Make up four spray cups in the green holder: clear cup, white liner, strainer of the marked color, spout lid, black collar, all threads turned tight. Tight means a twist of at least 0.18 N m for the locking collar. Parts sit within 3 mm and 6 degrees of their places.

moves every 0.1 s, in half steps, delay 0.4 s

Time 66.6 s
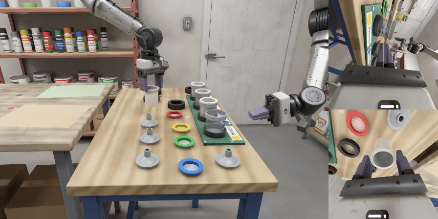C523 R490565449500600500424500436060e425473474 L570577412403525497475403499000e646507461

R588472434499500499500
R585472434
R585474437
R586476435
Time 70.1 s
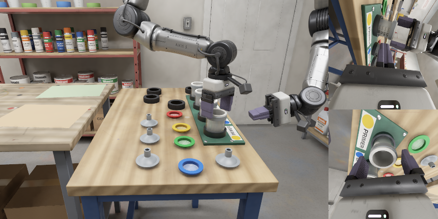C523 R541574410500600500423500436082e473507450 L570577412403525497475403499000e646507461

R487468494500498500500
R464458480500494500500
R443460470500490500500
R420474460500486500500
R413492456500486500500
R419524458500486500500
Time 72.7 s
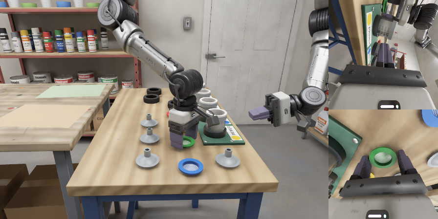C523 R515593397500600500438500422064e463503442 L570577412403525497475403499000e646507461

R499482501
R502462504
R503438514
R507424531
R511422553
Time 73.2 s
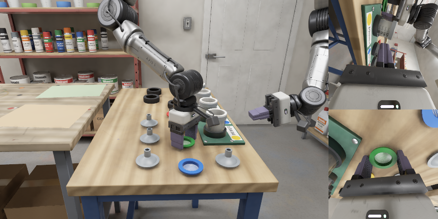C523 R515593397500600500438500422063e463503442 L570577412403525497475403499000e646507461

R518430573
R523446591
R524462601e482494549
R526478608
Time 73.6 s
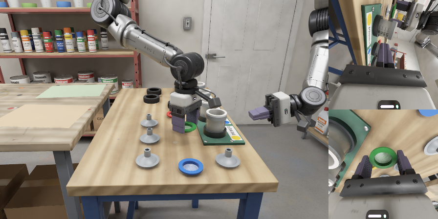C523 R516579401500600500438500422063e457500445 L570577412403525497475403499000e646507461

R526486608
R526492608
R526492608
R526492608
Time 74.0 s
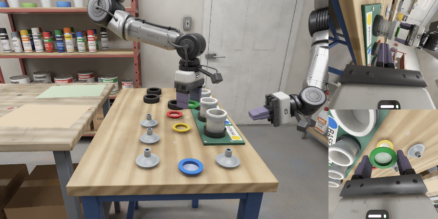C523 R521569420500600500438500422063e451498454 L570577412403525497475403499000e646507461

R526494608
R526494608
R526492608
R526492608e514492556
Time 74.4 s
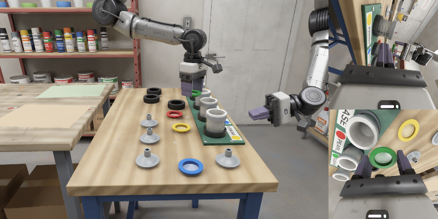C523 R526567443500600500438500422063e451498467 L570577412403525497475403499000e646507461

R526494608
R528496606
R526498605
R521502590
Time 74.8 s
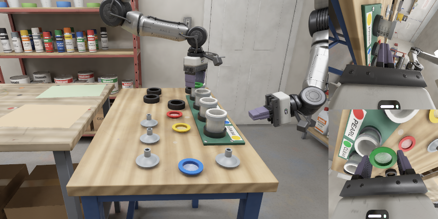C523 R531565465500600500438500422063e454497480 L570577412403525497475403499000e646507461

R516504571
R511510548
R507512531
R503508514
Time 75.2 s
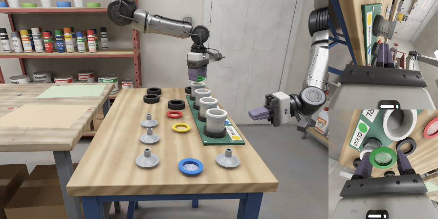C523 R537564487500600500438500422063e458495492 L570577412403525497475403499000e646507461

hold
hold
hold
hold
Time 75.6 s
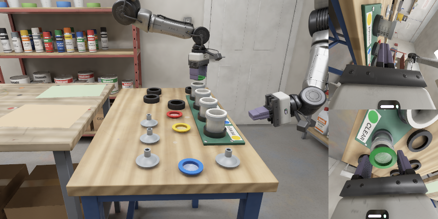C523 R539566496500600500438500422063e461494498 L570577412403525497475403499000e646507461

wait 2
R500514500e504506490
R503526500
R501530499
R500526500500500500519
R500518500
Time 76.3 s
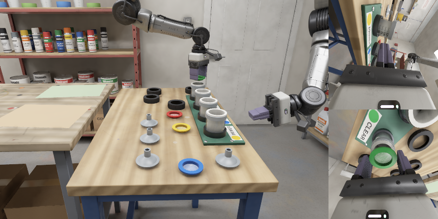C523 R539567497500600500438500422063e461494498 L570577412403525497475403499000e646507461

R501510499
hold
hold
R499500501
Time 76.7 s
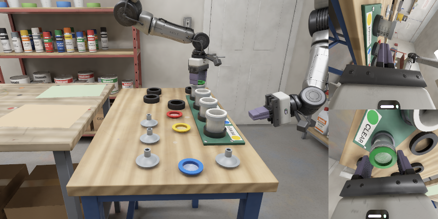C523 R539572497500600500438500422063e463496497 L570577412403525497475403499000e646507461

hold
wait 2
R498484496
R492468488
R479460467500502500500
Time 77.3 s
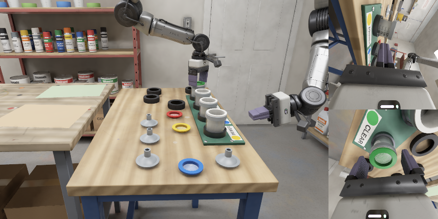C523 R539573496500600500438500422082e463496496 L570577412403525497475403499000e646507461

R463462445500504500500
R451472426500504500500
R447484416500506500500
R445496412e449492446
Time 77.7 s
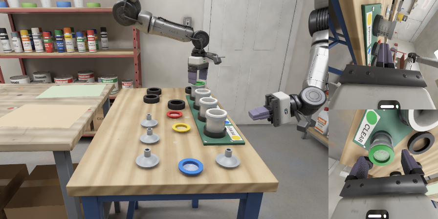C523 R538569495500600500438500422082e462495497 L570577412403525497475403499000e646507461

R443504411500504500500
R443514411500504500500
R444522413500506500500
R447536419500506500500
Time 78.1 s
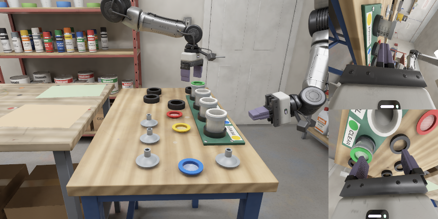C523 R528564479500600500435500424082e452493491 L570577412403525497475403499000e646507461

R453548427500504500500
R468554446500504500500
R479554467500504500500
R489546485
